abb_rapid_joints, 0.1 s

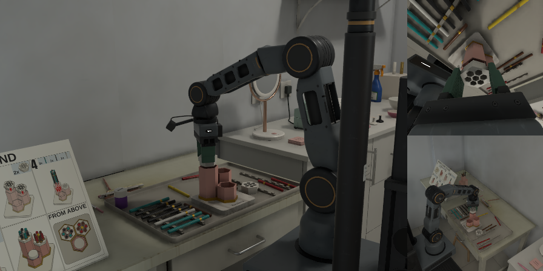R joints -2 6 109 0 64 -51, 449 11 154, 0 0 -100, 80 -60 0, 50. Torso joints 333. Base. Camera -386 956 537, 65 -72 -25, -75 -66 -2
MoveAbsJ [-1.7,6.0,109.4,-0.2,64.4,-51.2], vmax, fine, tool0;
g_MoveTo 50.3;
Set_torso [332.5];
Set_base [0.0,0.0,0.0];

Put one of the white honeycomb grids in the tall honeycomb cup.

MoveAbsJ [-1.4,6.4,109.5,0.5,64.2,-51.9], vmax, fine, tool0;
g_MoveTo 42.9;
Set_base [-0.1,0.0,0.0];
